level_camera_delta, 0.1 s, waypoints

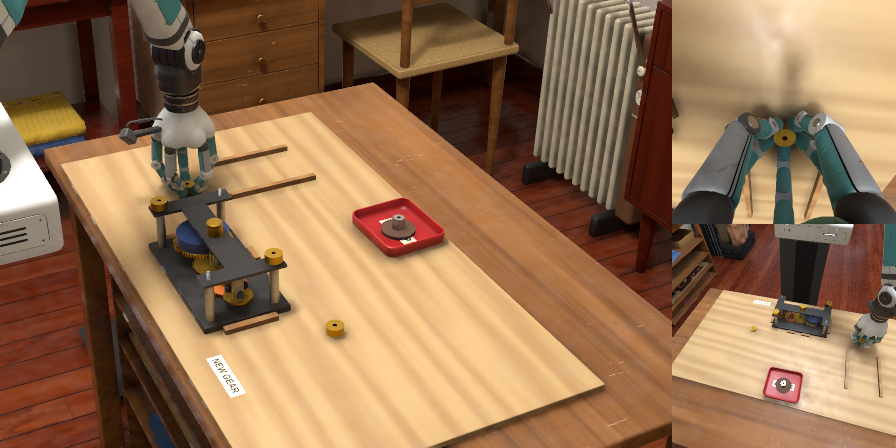R -245 963 1673, 0 100 -1, 38 1 92, 19, tips 0 -16 147, 17 -4 146, 11 15 146, -11 15 146, -17 -5 146. Base. Camera 1748, 1 53 85, 100 -1 0

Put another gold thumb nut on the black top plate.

R501482497500500500485t500521488i473506481m484477482r517477482l524507483 B500500500
